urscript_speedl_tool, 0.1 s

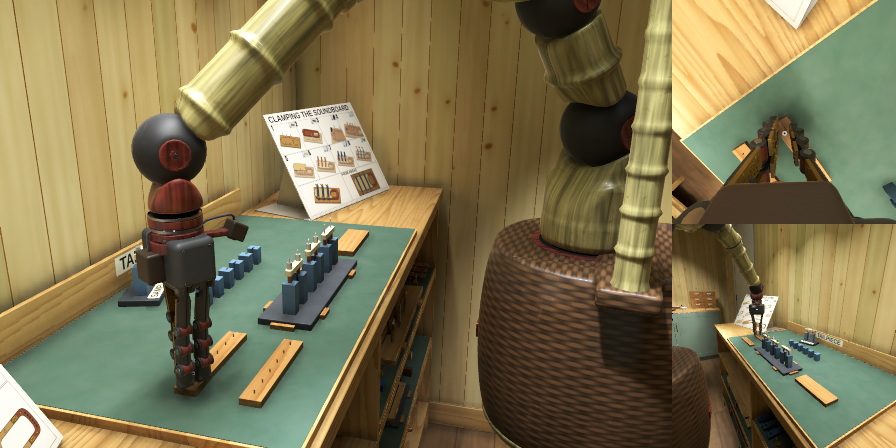R -190 393 673, 0 100 0, -68 0 74, 16. Camera 444, 0 29 96, 100 0 0

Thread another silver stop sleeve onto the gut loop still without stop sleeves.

speedl(in_tool([0.005, -0.005, 0.006, 0.00, 0.00, 0.00]), a=5)
rq_move(254)
